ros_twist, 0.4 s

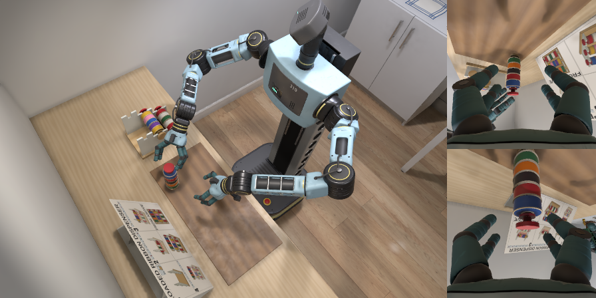R 632 -83 188, 65 37 -66, -49 87 0, 79, tips 19 -47 131, 19 48 131, -19 47 131, -19 -47 131. L 580 97 181, 33 -54 -78, 85 53 0, 72, tips 19 44 131, 19 -44 131, -19 -44 131, -19 44 131. Base. Camera 860 524 1333, -33 -40 -86, -81 59 4

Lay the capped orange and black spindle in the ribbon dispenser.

right_twist: {linear: {x: -0.044, y: -0.003, z: -0.069}, angular: {x: 0.16, y: -0.34, z: -0.08}}
right_gripper: {position: 0.079}
right_thumb: {thumb_x: 0.000, thumb_y: 0.000, thumb_z: 0.000}
right_index: {index_x: 0.000, index_y: 0.000, index_z: 0.000}
right_middle: {middle_x: 0.000, middle_y: 0.000, middle_z: 0.000}
right_ring: {ring_x: 0.000, ring_y: 0.000, ring_z: 0.000}
left_twist: {linear: {x: 0.000, y: -0.001, z: 0.000}, angular: {x: 0.00, y: 0.00, z: 0.00}}
left_gripper: {position: 0.071}
left_thumb: {thumb_x: 0.000, thumb_y: 0.000, thumb_z: 0.000}
left_index: {index_x: 0.000, index_y: 0.000, index_z: 0.000}
left_middle: {middle_x: 0.000, middle_y: 0.000, middle_z: 0.000}
left_ring: {ring_x: 0.000, ring_y: 0.000, ring_z: 0.000}
cmd_vel: {linear: {x: 0.000, y: 0.000}, angular: {z: 0.000}}
